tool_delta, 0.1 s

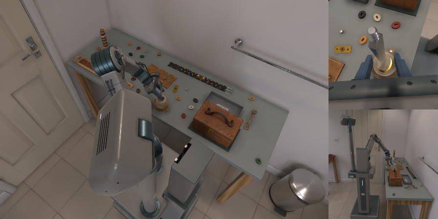R 15 994 798, 62 78 -10, -16 0 -99, 44. Base. Camera 1118, 3 82 57, 100 -3 0

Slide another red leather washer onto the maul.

R504501467499500501500 B500500500
